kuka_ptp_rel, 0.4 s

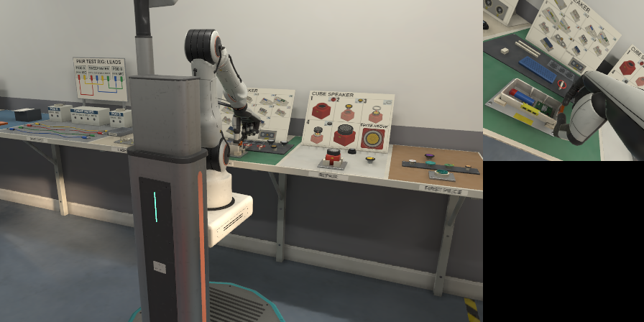R joints -13 -13 134 -16 24 13, 516 122 60, 2 6 -100, 100 6 2, 11, tips 24 42 155, 25 86 158, 9 63 94, -14 59 85, -30 58 76. Torso joints 350. Base. Camera -1022 -698 493, 85 45 -29, 47 -88 0

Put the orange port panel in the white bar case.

PTP_REL {A1 0.24, A2 -0.01, A3 0.08, A4 0.41, A5 -0.12, A6 -0.51}
GRIP(0.0)
